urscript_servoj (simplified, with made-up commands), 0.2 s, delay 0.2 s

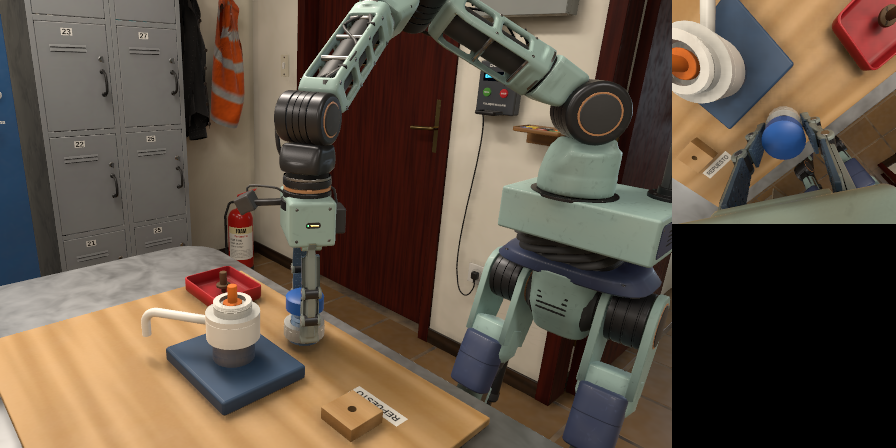R joints 49 58 52 93 -52 56 -130, 552 -138 51, 0 1 -100, -50 -87 -1, 58. Torso joints 417. Camera 977 363 408, -66 -69 -31, -73 68 4
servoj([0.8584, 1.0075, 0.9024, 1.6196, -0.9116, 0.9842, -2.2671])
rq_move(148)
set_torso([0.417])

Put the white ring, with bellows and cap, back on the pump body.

servoj([0.8931, 0.9223, 0.9717, 1.6053, -0.8368, 1.0757, -2.3447])
rq_move(164)
